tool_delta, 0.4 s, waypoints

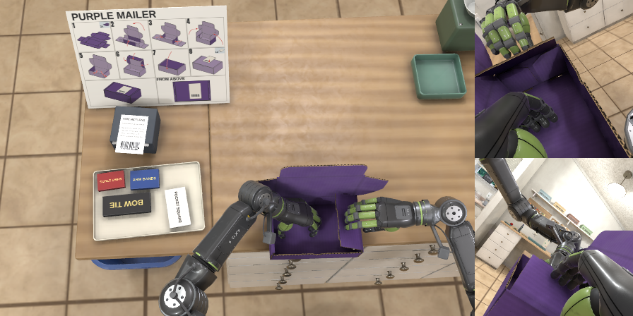R 314 1294 324, -68 73 -3, -73 -68 -2, 64, tips 15 7 124, 21 88 125, 4 85 125, -12 87 122, -27 88 109. L 165 1367 326, 6 97 -23, -99 4 -12, 62, tips 15 -9 125, 21 -85 126, 4 -86 125, -13 -86 122, -28 -88 109. Base. Camera 2286, 0 93 37, 100 0 0

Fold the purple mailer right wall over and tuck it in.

R499500515518500500486t500507500i500492500m500493501r500493500l500493500 L500501514500501500496t496495500i500500500m500499501r500500500 B500500500
